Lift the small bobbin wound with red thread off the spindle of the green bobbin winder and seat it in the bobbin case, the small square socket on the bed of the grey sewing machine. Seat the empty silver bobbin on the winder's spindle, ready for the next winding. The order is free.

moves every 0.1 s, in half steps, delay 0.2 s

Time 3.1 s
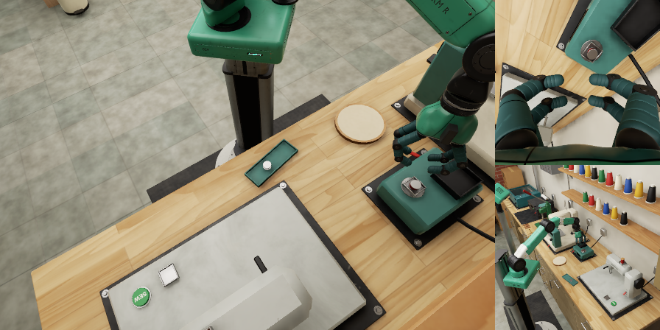C560 R583642325490597478592501460034t518474631i518524630m482524630r482476630e538562391

R513534491t500502499
R503518497
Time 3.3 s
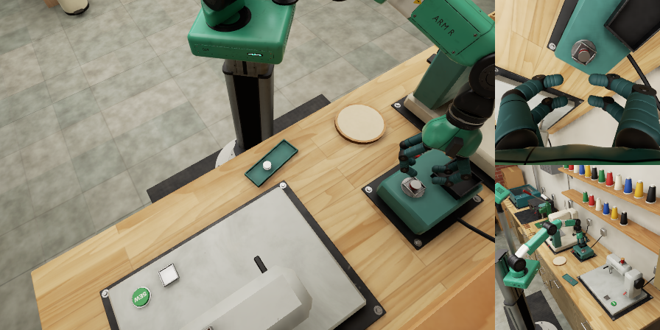C560 R587648322489596476591500459032t518475631i518523630m482523630r482477630e541571389

hold
hold
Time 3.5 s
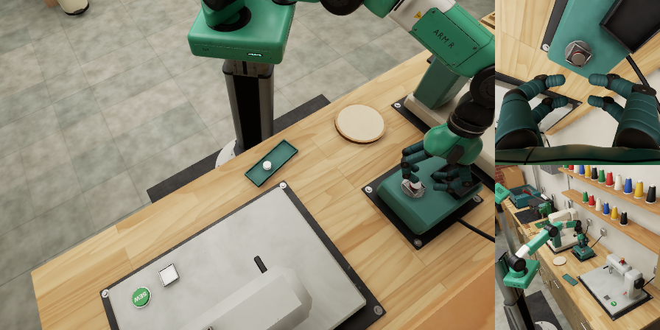C560 R588652320489596475591500459030t518477631i518523630m482523630r482477630e542575388

R503518499
R503536499
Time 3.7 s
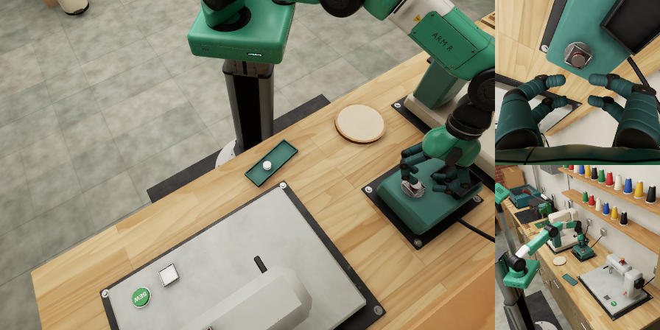C560 R588653320489596475591500459030t518477630i518523630m482523630r482477630e543576388

R501550498
R501548498
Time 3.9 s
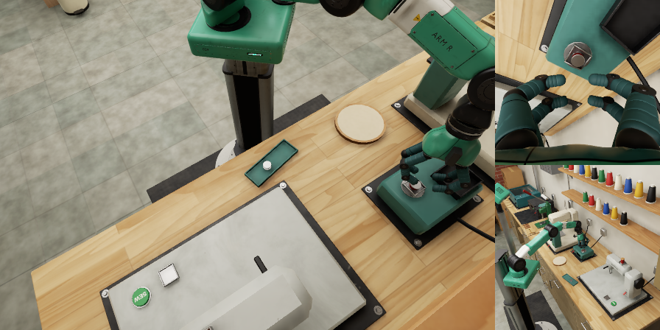C560 R588653320489596475591500459030t518477630i518523630m482523630r482477630e543576388

R501538498
R501526498
